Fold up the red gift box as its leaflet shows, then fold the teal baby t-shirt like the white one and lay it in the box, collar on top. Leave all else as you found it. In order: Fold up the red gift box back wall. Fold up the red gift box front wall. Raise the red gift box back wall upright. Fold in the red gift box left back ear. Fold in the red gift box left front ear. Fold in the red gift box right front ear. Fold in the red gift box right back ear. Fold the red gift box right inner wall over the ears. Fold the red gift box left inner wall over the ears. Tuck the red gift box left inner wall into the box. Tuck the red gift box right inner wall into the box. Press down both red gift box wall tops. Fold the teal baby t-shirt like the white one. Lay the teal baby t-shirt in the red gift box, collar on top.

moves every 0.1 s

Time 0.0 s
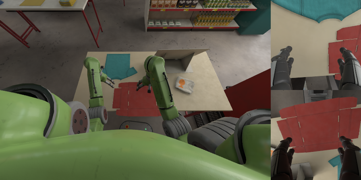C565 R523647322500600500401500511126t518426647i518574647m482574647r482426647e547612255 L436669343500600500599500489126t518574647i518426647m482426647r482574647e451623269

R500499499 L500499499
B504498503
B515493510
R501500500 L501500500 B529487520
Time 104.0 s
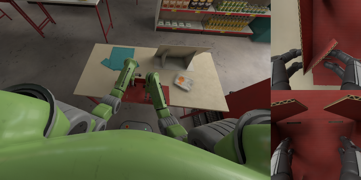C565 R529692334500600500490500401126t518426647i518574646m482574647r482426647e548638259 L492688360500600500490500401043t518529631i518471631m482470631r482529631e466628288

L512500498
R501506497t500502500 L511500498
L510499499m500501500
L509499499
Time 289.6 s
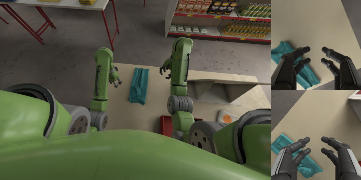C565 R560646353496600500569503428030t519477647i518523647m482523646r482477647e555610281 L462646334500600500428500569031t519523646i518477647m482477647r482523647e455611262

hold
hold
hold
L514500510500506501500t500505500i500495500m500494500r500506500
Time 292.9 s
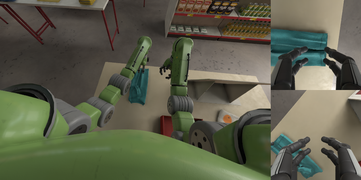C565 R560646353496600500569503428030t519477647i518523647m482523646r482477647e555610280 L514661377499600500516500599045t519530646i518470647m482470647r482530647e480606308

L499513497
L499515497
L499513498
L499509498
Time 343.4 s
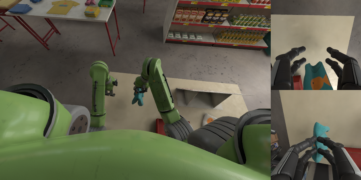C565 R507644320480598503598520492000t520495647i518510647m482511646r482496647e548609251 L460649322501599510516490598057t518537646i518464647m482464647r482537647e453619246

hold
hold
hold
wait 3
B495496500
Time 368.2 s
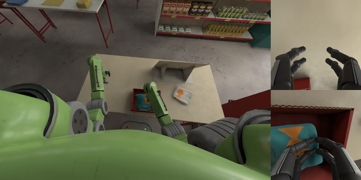C565 R542703320524597498597476491000t519490645i518506644m482507645r482493645e550630249 L434679363501599510516490598057t518537646i518464647m482464647r482537647e448627281

Rt500494502m500509502r500491502
hold
hold
R499489499500500502500
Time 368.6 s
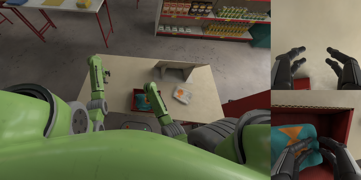C565 R542703320524597498597476491015t519484647i518515647m482516647r482484646e550630249 L434679363501599510515490598057t518537646i518464647m482464647r482537647e448627281

R497479498500500505500
R494474498501500507500
R491476497501500508500
R489477497501500509500
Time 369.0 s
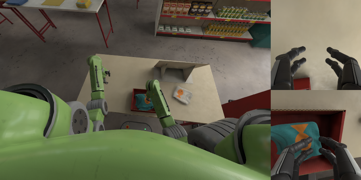C565 R538693320514599499599486491016t519484647i518515647m482516647r482484646e551628246 L434679363501599510516490598057t518537646i518464647m482464647r482537647e448627281

R486479497500500510500
R484482497500500510500
R483484497501500509500
R489490497
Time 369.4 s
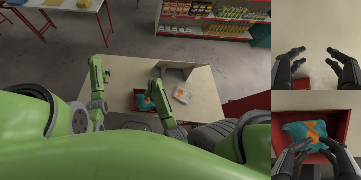C565 R532686319501600500600499491016t519484647i518515647m482516647r482484646e551626244 L434679363501599510515490598057t518537646i518464647m482464647r482537647e448627281

R495496498500500502500
hold
hold
R500495495t500498500i500503500m500503500r500498500
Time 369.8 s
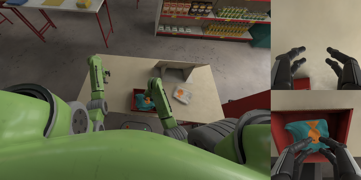C565 R531686318500600500600500491016t519484647i518516647m482516647r482484646e551626244 L434679363501599510516490598057t518537646i518464647m482464647r482537647e448627281

R499489491t500492500i500509500m500508500r500492500
R498486487t500487500i500514500m500513500r500487500
R497486487t500484500i500517500m500517500r500483500
R497488486t500485500i500515500m500516500r500484500
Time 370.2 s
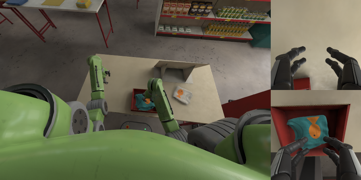C565 R530680314500600500600500491046t519469647i518531647m482530647r482470647e552625241 L434679363501599510515490598057t518537646i518464647m482464647r482537647e448627281

R497489486
R497491484
R497492484t500499500m500502500
R496493483
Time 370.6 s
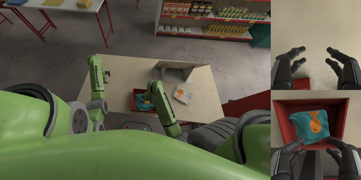C565 R528677308500600500600500491059t519462647i518537647m482538647r482462647e554623236 L434679363501599510516490598057t518537646i518464647m482464647r482537647e448627281

R497493483
R497494483
R497495484
R498497489
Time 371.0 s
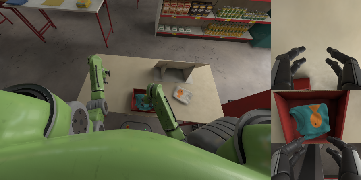C565 R527675302500600500600500491060t519462647i518537647m482538647r482462647e556622231 L434679363501599510515490598057t518537646i518464647m482464647r482537647e448627282

R499499495
hold
hold
R499509510500499500500
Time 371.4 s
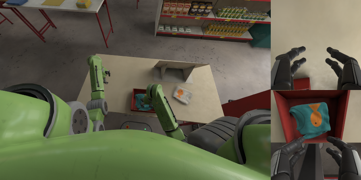C565 R527675301500600500600500491060t519462647i518537647m482538647r482462647e557622231 L434679363501599510516490598057t518537646i518464647m482464647r482537647e448627282

R498518520500498500500
R497525524500498500500
R497527522501498501500
R498529520501498500500
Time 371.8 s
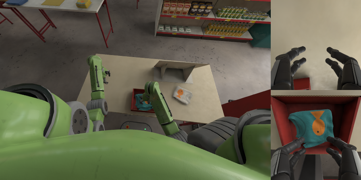C565 R526685311500600500600500494060t519462647i518537647m482538647r482462647e553626238 L434679363501599510515490598057t518537646i518464647m482464647r482537647e448627281

R498529517501498500500
R498530514501498500500
R498531511501498501500
R499528507
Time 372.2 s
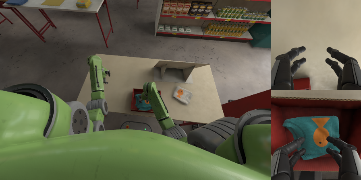C565 R525698317500600499600500497060t519462647i518537647m482538647r482462647e551630244 L434679363501599510515490598057t518537646i518464647m482464647r482537647e448627281

R500522503
R501515500
R501510499
R501506498
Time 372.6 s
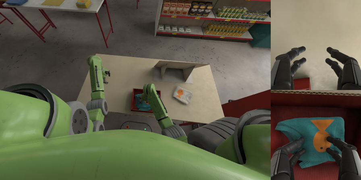C565 R525704317500600500600500497059t519462647i518537647m482538647r482462647e551632245 L434679363501599510515490598057t518537646i518464647m482464647r482537647e448627281

hold
hold
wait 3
R500499497500501500500
R501499495500502500500
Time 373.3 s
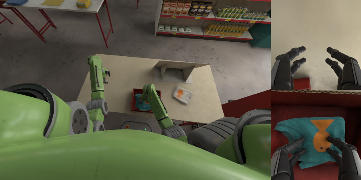C565 R525704317500600500600500497059t519462647i518537647m482538647r482462647e551632245 L434679363501599510515490598057t518537646i518464647m482464647r482537647e448627281

R501500493500502500500
R501500492500502500500
R501500493500503500500
R501500494500503500500
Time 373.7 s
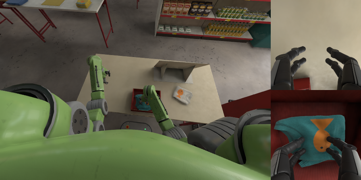C565 R525704315500600500600500493059t519462647i518537647m482538647r482462647e552632243 L434679363501599510515490598057t518537646i518464647m482464647r482537647e448627281

R501500493500503500500m500501500
R500500492
R500500493500502500500
R501499493500503500500
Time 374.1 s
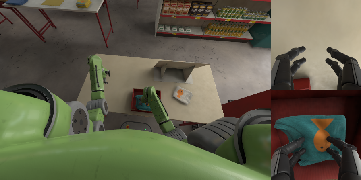C565 R525704312500600500599500490059t519462647i518537647m482538647r482462647e553632241 L434679363501599510515490598057t518537646i518464647m482464647r482537647e448627281

R501500493500503500500
R501500494500502500500
R501500496
R501499498500501500500
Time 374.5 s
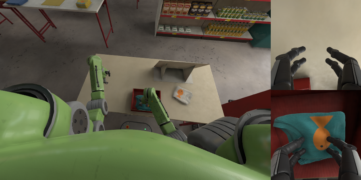C565 R525704310500600500599500487060t519462647i518537647m482538647r482462647e553632239 L434679363501599510515490598057t518537646i518464647m482464647r482537647e448627281

Rm500499500
hold
R500500499
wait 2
R500500498
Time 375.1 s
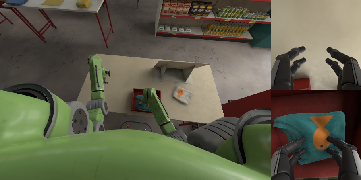C565 R525704310500600500599500486060t519462647i518537647m482538647r482462647e553632239 L434679363501599510515490598057t518537646i518464647m482464647r482537647e448627281

R500500496
R500500494500499500500
R500499493
hold
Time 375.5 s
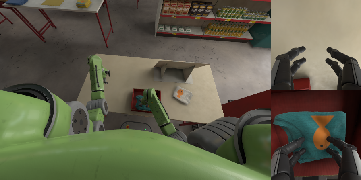C565 R525704308500600500599500487060t519462647i518538647m482538647r482462647e554632237 L434679363501599510515490598057t518537646i518464647m482464647r482537647e448627281

hold
R500500499
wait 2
R500490499
R500477499
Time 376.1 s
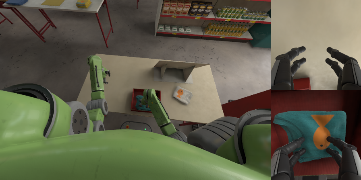C565 R525703308500600500599500487060t519462647i518538647m482538647r482462647e554631237 L434679363501599510515490598057t518537646i518464647m482464647r482537647e448627281

R501468499
R501467499
R503468498500499500500
R506468497
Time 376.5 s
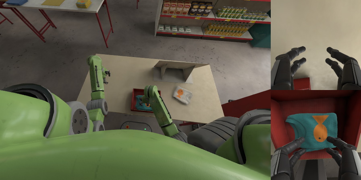C565 R526690308500600500599500488060t519462647i518538647m482538647r482462647e554628236 L434679363501599510515490598057t518537646i518464647m482464647r482537647e448627281

R510469495500499500500
R513470494500499500500
R510479495
hold
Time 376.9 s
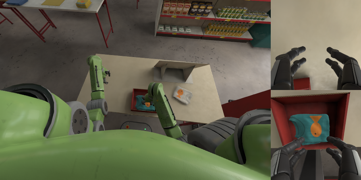C565 R530679306500600501599501489060t519462647i518538647m482538647r482462647e555624233 L434679363501599510516490598057t518537646i518464647m482464647r482537647e448627281

R501498499
hold
hold
hold
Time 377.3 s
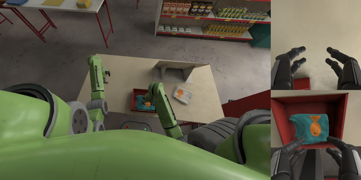C565 R530678306500600500599500489060t519462647i518538647m482538647r482462647e555624233 L434679363501599510515490598057t518537646i518464647m482464647r482537647e448627281

Re499510503 Le500499500
hold
hold
hold
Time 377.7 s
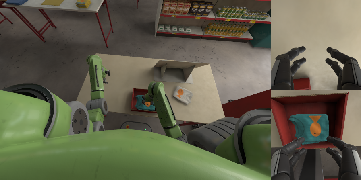C565 R530677306500600500599500489060t519462647i518538647m482538647r482462647e555625234 L434677363501599510515490598057t518537646i518464647m482464647r482537647e448626281

R507494502500499501500t500495500i500506500m500506500r500495500 L500498499t500505500i500494500m500494500r500506500
R515487506t500489500i500511500m500511500r500489500 L500496499t500511500i500488500m500488500r500511500
R519484508500499502500t500484500i500516500m500516500r500484500 L500494499t500516500i500484500m500484500r500516500
R519485507t500483500i500518500m500518500r500482500 L500494499t500517500i500482500m500482500r500518500
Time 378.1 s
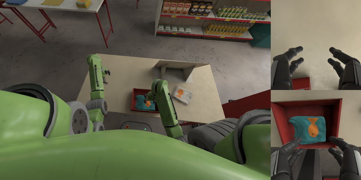C565 R535673309498600500599502490080t519452647i518547647m482547647r482452647e554624234 L434676363501599510515490598078t518547647i518453647m482453647r482547647e448626282

R519486507500500501500t500483500i500518500m500518500r500482500 L501494499t500516500i500482499m500482499r500518499
R520486507500500501500t500483500i500518500m500518500r500482500 L501495499t500518500i500482499m500482499r500518499
R521487507500499502500t500487500i500515500m500515500r500485500 L500495499t500515500i500484499m500484499r500516499
R521488507i500509499 L500495499
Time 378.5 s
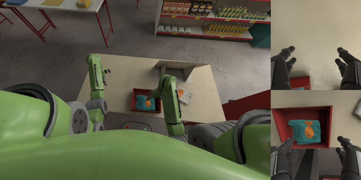C565 R542668312496600500599504491125t519430647i518571647m482570647r482429647e552621236 L434675363501599510516490598123t518570647i518431646m482431646r482569646e448625282

R521489507501500501500t500496499 L500494499t500504500i500495500m500495500r500505500
R522490507500501501500 L500494499t500502500
R523490507500502501500 L500494499
R523491508500502501500 L501495499
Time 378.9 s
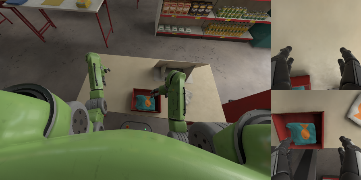C565 R551664315493600500599507490126t519426646i518574647m482574647r482426647e552618240 L434672363501599510515490598126t518574647i518426646m482426646r482575646e448624282

R523492507 L501495499
R523492507500501501500 L500495499
R523492507500501501500 L500494499
R523493506500502501500 L500494499
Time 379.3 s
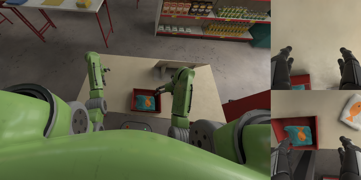C565 R561661318491600500599508488126t519426646i518574646m482574647r482426647e552616244 L434671363501599510516490598126t518575647i518426646m482426646r482574646e448624282

R500500499500500500500 L500499499
R491502496
hold
hold
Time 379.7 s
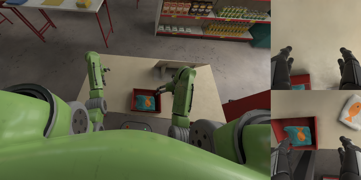C565 R561661318492600500599508488126t519426646i518574646m482574647r482426647e552616244 L434670363501599510516490598126t518575647i518426646m482426646r482574646e448624282

hold
hold
hold
hold
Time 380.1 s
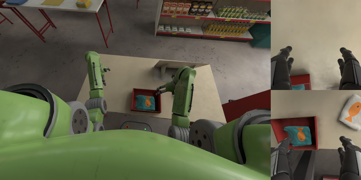C565 R561661318492600500599508488126t519426646i518574646m482574647r482426647e552616244 L434670363501599510516490598126t518575647i518426646m482426646r482574646e448624282

hold
hold
hold
hold
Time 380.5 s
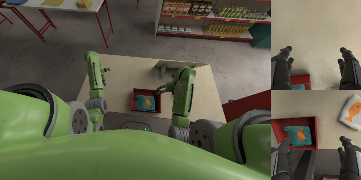C565 R561661318492600500599508488126t519426646i518574646m482574647r482426647e552616244 L434670363501599510516490598126t518575647i518426646m482426646r482574646e448624282

done
